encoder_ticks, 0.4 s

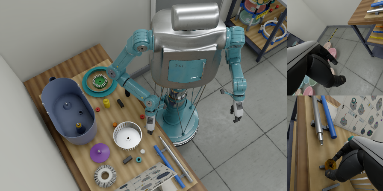R joints 0 36 -49 109 -14 -65 73, 327 -202 38, 0 0 -100, 98 -18 0, 16, tips 15 25 124, 15 67 125, 7 44 67. L joints -19 14 3 138 6 -81 16, 319 280 188, 0 0 -100, -99 -13 0, 22, tips 15 -21 124, 15 -72 125, 6 -43 74. Torso joints 466. Base. Camera 979 -244 1775, -46 0 -89, 3 100 -2
2050,2456,1495,3283,1889,1310,2875,16,15,25,124,15,67,125,7,44,67,1834,2210,2083,3620,2114,1124,2225,22,15,-21,124,15,-72,125,6,-43,74,466,0,0,2048

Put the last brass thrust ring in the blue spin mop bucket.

2027,2545,1558,3452,1953,1176,2908,1,16,35,122,17,57,123,7,44,64,1834,2210,2084,3621,2114,1123,2225,22,15,-21,124,15,-73,125,6,-43,74,466,0,0,2048
